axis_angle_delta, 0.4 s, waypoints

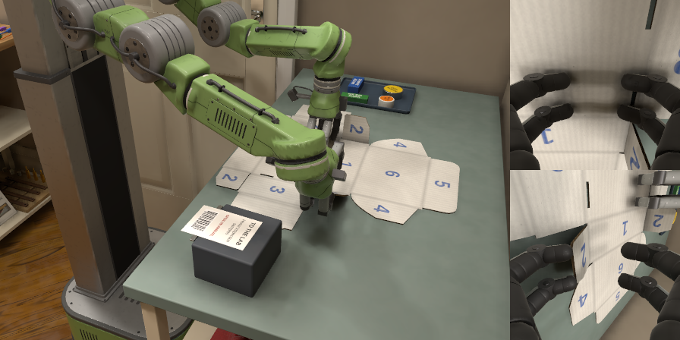R 611 -154 53, 1 74 -67, -1 67 74, 45, tips 18 -28 129, 18 33 131, -18 32 131, -18 -28 129. L 548 65 1, 1 0 -100, 0 100 0, 47, tips 19 32 131, 18 -31 130, -18 -31 130, -18 32 131. Base. Camera 775 -931 597, -31 77 -55, 93 38 0

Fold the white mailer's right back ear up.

right position: 0.1 -0.4 0.7; rotation: 0.73 0.67 0.15 0.6; gripper: 4.5; thumb: 0.0 0.0 0.3; index: 0.0 0.0 0.0; middle: 0.0 0.0 0.0; ring: 0.0 -0.4 0.2
left position: -0.3 0.0 -1.7; rotation: 0.06 0.97 0.24 0.7; gripper: 5.0; thumb: -0.1 -0.2 0.2; index: 0.0 -0.4 0.5; middle: 0.0 -0.5 0.3; ring: 0.0 -0.1 0.2
base: 0.0 0.0 0.1
